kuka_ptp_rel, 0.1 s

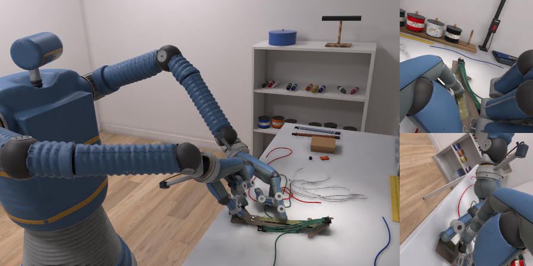R joints 97 22 77 59 -43 -44 -87, 896 -31 66, 46 15 -88, -12 99 11, 13, tips 26 47 197, 29 101 200, 11 72 102, -18 69 91. L joints 114 5 20 73 -56 14 85, 943 10 29, 18 -74 -65, -97 -23 -1, 96, tips 27 9 198, 27 -154 201, 11 -70 120, -18 -65 106. Torso joints 59. Camera 1230 -939 729, -43 82 -39, 89 44 -4

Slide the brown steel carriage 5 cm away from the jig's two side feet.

R: PTP_REL {A1 0.61, A2 0.07, A3 -0.02, A4 -0.02, A5 0.16, A6 -0.46, A7 0.27}
R: GRIP(34.3)
R: SET_thumb({thumb_x 0.3, thumb_y -3.1, thumb_z 0.0})
R: SET_index({index_x -0.3, index_y 4.5, index_z 0.0})
R: SET_middle({middle_x 0.0, middle_y -1.4, middle_z 2.5})
R: SET_ring({ring_x 0.0, ring_y -2.3, ring_z 3.5})
L: GRIP(95.7)
